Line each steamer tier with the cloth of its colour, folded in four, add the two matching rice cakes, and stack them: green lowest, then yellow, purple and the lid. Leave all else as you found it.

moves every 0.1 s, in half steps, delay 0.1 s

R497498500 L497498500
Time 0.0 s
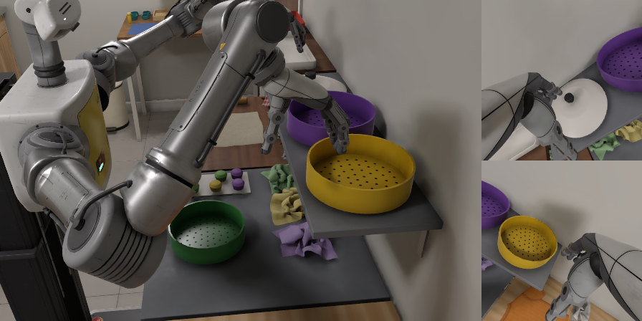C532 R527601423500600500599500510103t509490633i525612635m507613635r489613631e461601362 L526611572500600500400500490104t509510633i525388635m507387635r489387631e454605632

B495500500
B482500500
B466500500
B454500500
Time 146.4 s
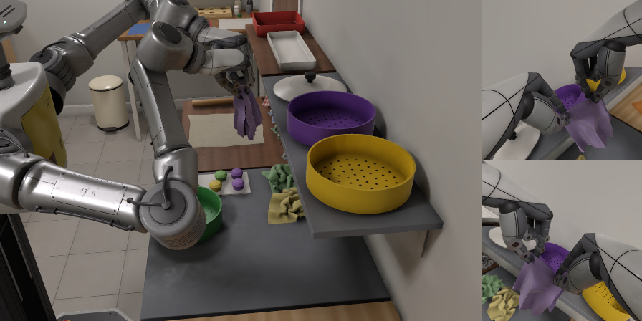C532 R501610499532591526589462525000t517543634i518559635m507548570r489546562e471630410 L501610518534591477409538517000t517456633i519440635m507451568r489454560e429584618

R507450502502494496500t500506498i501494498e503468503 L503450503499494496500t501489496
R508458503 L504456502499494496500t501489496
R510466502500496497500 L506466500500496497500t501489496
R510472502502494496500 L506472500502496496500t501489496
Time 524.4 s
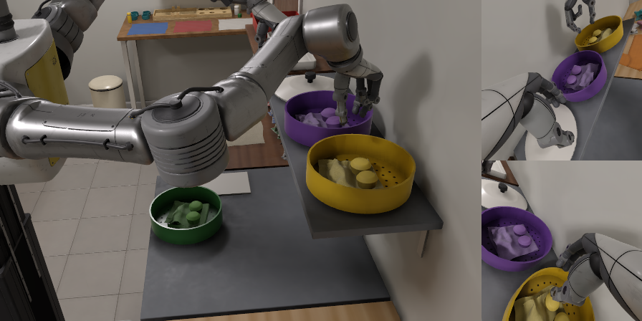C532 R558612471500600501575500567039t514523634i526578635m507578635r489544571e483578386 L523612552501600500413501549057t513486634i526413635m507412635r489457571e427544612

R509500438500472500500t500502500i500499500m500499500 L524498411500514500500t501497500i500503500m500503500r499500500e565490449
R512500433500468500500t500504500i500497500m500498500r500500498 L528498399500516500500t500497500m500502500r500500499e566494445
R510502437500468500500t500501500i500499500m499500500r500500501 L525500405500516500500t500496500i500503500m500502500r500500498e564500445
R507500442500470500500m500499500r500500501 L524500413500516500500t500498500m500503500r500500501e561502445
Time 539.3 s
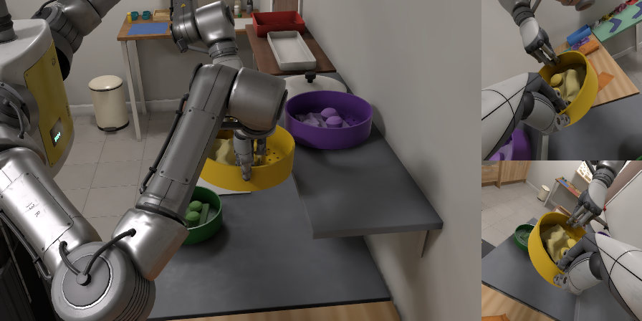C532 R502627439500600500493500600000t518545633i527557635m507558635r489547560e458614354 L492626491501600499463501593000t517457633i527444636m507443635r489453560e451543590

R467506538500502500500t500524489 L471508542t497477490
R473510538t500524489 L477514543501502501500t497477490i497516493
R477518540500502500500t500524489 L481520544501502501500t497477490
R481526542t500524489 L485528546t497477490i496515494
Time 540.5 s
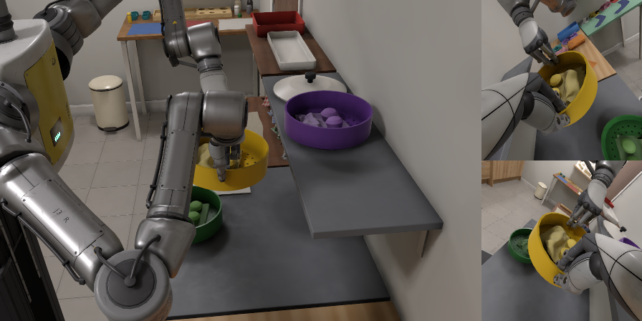C532 R489647466499600499497501600000t518545633i527557636m507558635r489547560e463630366 L481647518500600499468501595000t517457633i524443636m507443635r489453560e437557611

R481556544t500524489 L483558550t497478490
R479552543500502497500t500524489 L481556547t497478490
R475552541t500523489 L476554546t497478490
R470552541t500523489 L472552544t497478490
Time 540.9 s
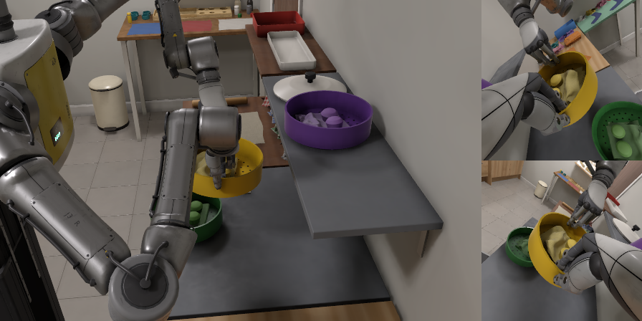C532 R486659476499600499498501600000t518545633i527557636m507558635r489547560e463639373 L478659527500600499469501595000t517457633i525443636m507443635r489453560e433564617

R463552539t500523489 L464554543t496478490
R457554539t500523489e480552534 L458558543t496478490
R451556539t500523489e476554536 L453558543t496478490
R447558537t500523490e471552534 L450558543t496478490
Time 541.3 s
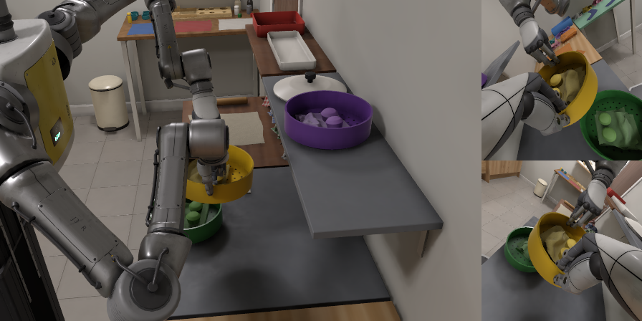C532 R479670485500600500499500600000t518545633i527557635m507558635r489547560e460649380 L472670536500600499469501595000t517457633i525443636m507443635r489453560e426572623

R447556534500498500500t500523490 L450556540t496478490
R447552531t500523490 L450554537t496478490m499512493
R451546526t500523490 L453548532t496478490
R455542522t500523490 L458542528t496478490
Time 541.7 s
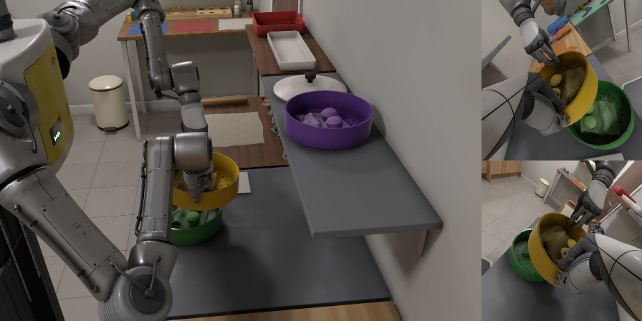C532 R469682492499600500498500600000t518545633i527557636m507558635r489547560e454659386 L462682544500600499469501595000t517457633i525443636m508443635r489453560e417580628

R461536516t500523490 L463538522t496478490
R467532514t500523490 L468534518t496478490i497515493
R471526510t500523490 L471528516t496478490
R473524509t500523490 L475524514t496478490
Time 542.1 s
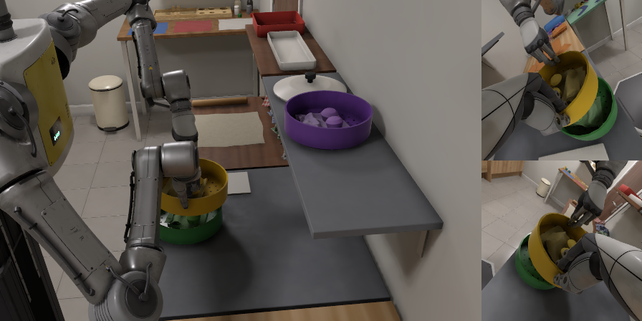C532 R461690497499600500498500600000t518545633i527557636m507558635r489547560e448665390 L454690549500600499468501595000t517457633i525443636m509443635r489453560e411586631

R474522507t500523490 L475522511t496478490i497514494
R477518505t500523490 L478518509t496478490m496512493
R484512501t500523489 L484512506t496478490
Rt500523489 Lt496478490i496513495
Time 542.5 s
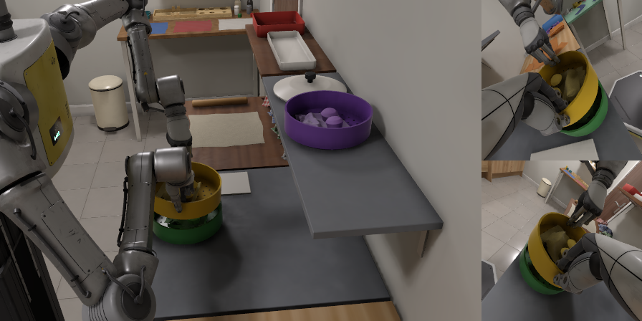C532 R456694499499600500498500600000t518545634i527557636m507558635r489547560e444669392 L449694551500600499468501595000t517457633i527444636m508443635r489453560e407589632

R497500497t500523490 L497502503t496477490i495512495m501512494
Rt500523490 Lt496477490
Rt500523490 Lt496477490
R497502497500500497500t500523490 L499502501t496478490i496514494
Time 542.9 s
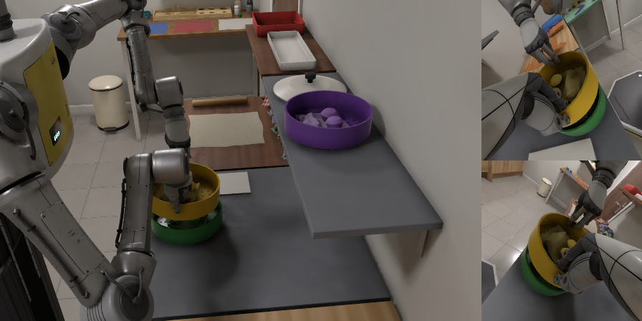C532 R455695499499600500498500600000t518545633i527557636m507558635r489547560e444669392 L449695551500600499469501595000t517457633i526443636m506442635r489453560e406590633

R497506497t500523490 L499508501503500497500t496478491i496515494
R497510497502500496500t500523490 L500510503503500494500t496478491
R497512497500498494500t500523490 L500512503503498494500t496478491
R497512497500498494500t500523490i495486494 L499512501503498494500t496478490
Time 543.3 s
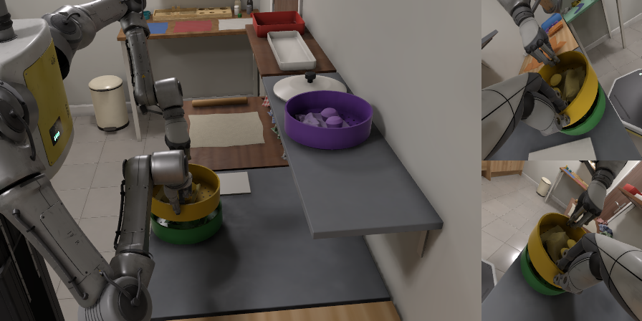C532 R456696500501600501499499600000t518544634i527557636m507558635r489547560e442670392 L449696551502600499469501595000t517457633i526443636m507443635r489453560e405591633

R497512497500500494500t500523490 L499512501503500494500t496478490
R499512496503500494500t500523490 L499510501503500494500t496478490
R499512496503498494500t500523489m498487492 L499510501503500494500t496478490
R499508496t500523489 L499508501t496478490
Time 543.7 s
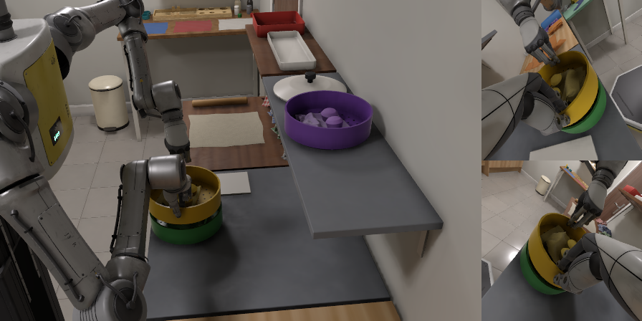C532 R456699500504600502498498600000t518545634i525557636m507558635r489547560e440671391 L449699551505600501468501595000t517457633i526443636m507443635r489453560e403596633

R497504497t500523490 Lt496478490
R497500497499500499500t500523490m500487493 Lt495478490
Rt500523490i497485493 Lt495478490
Rt500523490 Lt495478490
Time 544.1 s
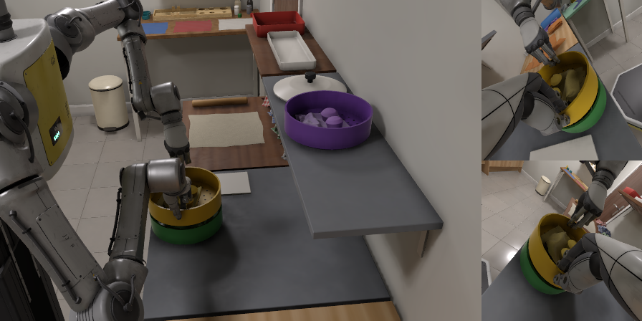C532 R456700500506600502498498600000t518545633i525557636m506558635r489547560e439671390 L449700551507600501469501595000t517457633i526443636m507443635r489453560e402597633

R499502496t500523490 L497502503t495478490
R497504497t500523490i496486494 L497504503t495478490
R497506497t500523490 L499506501503500500500t495479490
R497508497t499523490 L499508501t495479490
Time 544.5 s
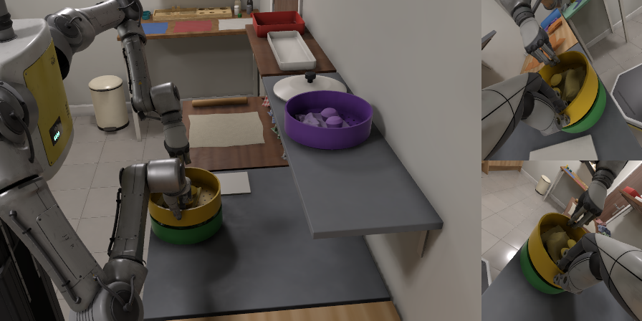C532 R456701500506600502498498600000t518545634i526557635m507558635r489547560e439672390 L449700551507600501469501595000t517457633i526443636m507443635r489453560e402597633

R499508496t499523490 L499508501t495478491
R499506496501500499500t499523490 L497508503t495478491
R497506497t499522490 L497506503t495478491
R496508496t499522490 L499506501t495478491
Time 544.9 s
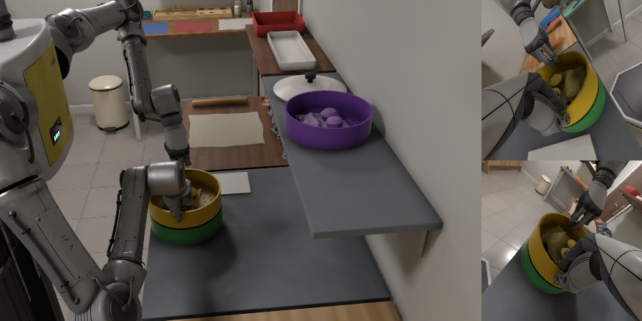C532 R456703500506600503498497600000t518545634i525558636m507559635r489547560e438672390 L449702551506600501469501595000t517457633i526443636m507443635r489453560e402599633

R496506496t499522490 L499506501t495478490
Rt499522490 Lt495478490
Rt499522490 Lt495478490
Rt499522490 Lt495478491
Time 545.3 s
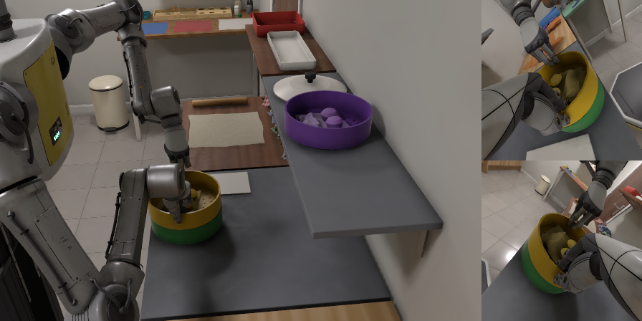C532 R455704500506600503498497600000t518545634i525558636m507559635r489547560e437672390 L449703551506600501469501595000t517457633i526443636m507443635r489453560e402600633

Rt499521490 Lt496480491i497514494
Rt499510496i499493497m499494497 Lt497490496i499507497m499506497
Rt500499500i500501500m500499500 Lt500500499i499500500m500500501
Rm500501500 Lt500501500i499499500m500499500
hold
Rt500499500i499500500m500500499 Lt500501500i499500499m500500498
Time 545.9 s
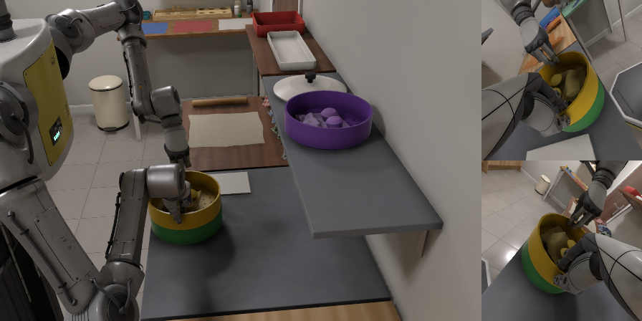C532 R455704499506600503498497600000t517543634i526560636m507560636r489547560e437672390 L449703551506600502469501595001t517458633i526441637m507441636r489453560e402600633

Rt500498500i500501499m500501499 Lt500501500i499499499m500499499
Rt499495500i500505499m500504499r500499501 Lt499505500i499495499m500495499r500501501
Rt499495500i500505499m500504499r500498505 Lt499505501i500492499m500495500r500502505
Rr500499506 L499498499t499503501i500494499r500503507
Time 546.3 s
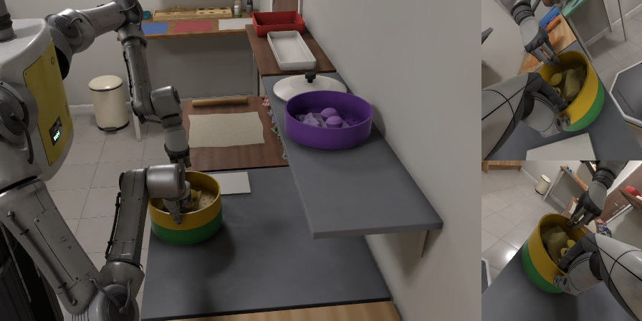C532 R455704499506600503498497600004t517541634i525562635m507562635r489547561e437672390 L449703552506600502469500595005t517460633i525439636m507439635r489453560e402600633

Rt499497500i500501500m499501500r500499506 Lt500501501i500497500r500503507
Rt499495501i500503501m499503501r500499506 Lt499504500i500497500m500496500r500501506
Rt499493501i500505501m500505501 Lt499506500i500496500m499494500
Ri500505500r500499503
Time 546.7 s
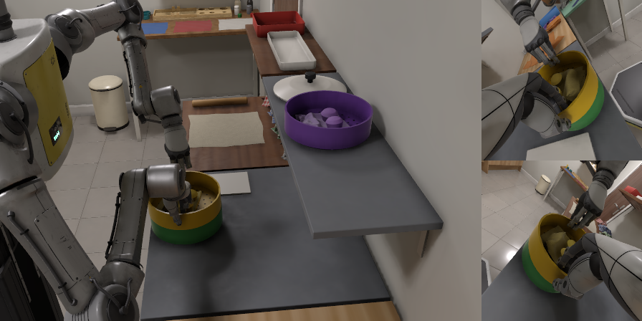C532 R455704499506600503498497600013t516536634i525566635m507566635r489544568e437672390 L449703552506600502469500595014t516464634i525433635m507434635r489457569e402600633

Rm500503500 Lr500500501
hold
hold
hold
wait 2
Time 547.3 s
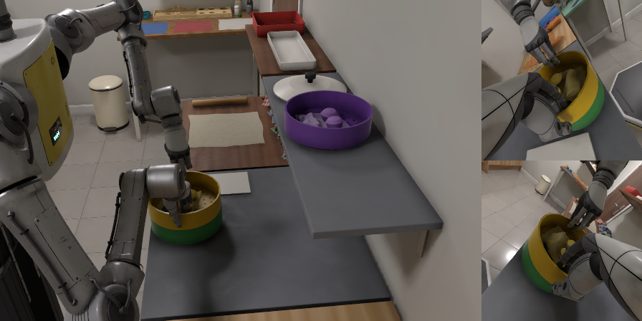C532 R455704499506600503498497600023t515531635i525571635m507571635r489543571e437672390 L449703552506600502469500595024t515469634i525430635m506429635r489456571e402600633

L499498496
R500500500 L500500494
hold
R499498499
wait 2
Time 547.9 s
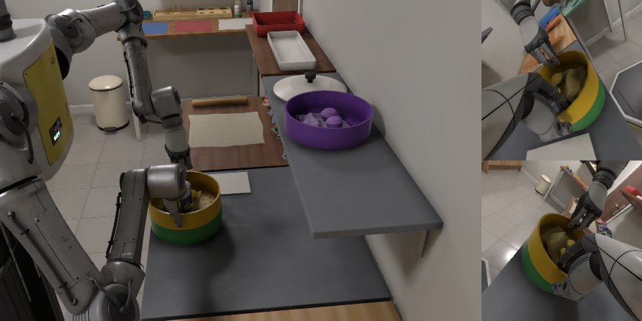C532 R455704500506600503498497600023t515531635i525571635m507571635r489543571e437672390 L449703551506600502469500595024t515469634i525430635m506429635r489456571e403600633

R499476499t500499500 L497476497i500499500
R499454499i500501500m500501500 L500456497t500501500m500499500
R500442497 L501444499
R503440497 L501444499
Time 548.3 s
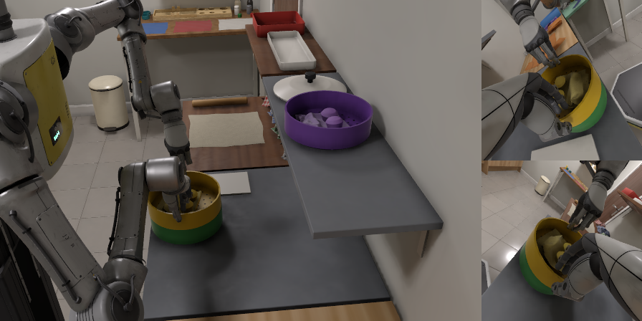C532 R455698500507600503498497600024t515530635i525571635m507571635r489543571e439671390 L449698551507600502469500595025t515470634i525429635m506429635r489456571e402597633

R511438498500496503500 L509440498501502501500
R521436497498492504500t500499500e553466511 L519440494500504503500t500501500i500499500
R540436494498490504500 L532438490498504504500
R554434491498490504500 L546436488498504504500
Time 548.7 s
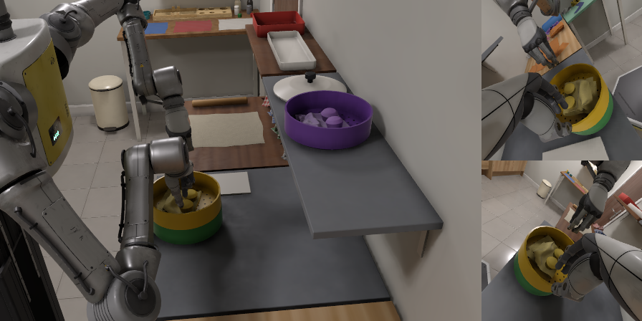C532 R459685499505600502494498600025t515530635i525572635m507572635r489543571e448666392 L452686551506600502470500595026t515470634i525428635m506428635r489456571e403585633

R566432489497490503500 L555432486501504504500e558422472
R573432488498490504500i500501500m500501500 L560432483501504504500e564418464
R577432487498492504500 L566430484500504503500e558426463
R576432485500492503500 L566430484498506504500e547444468
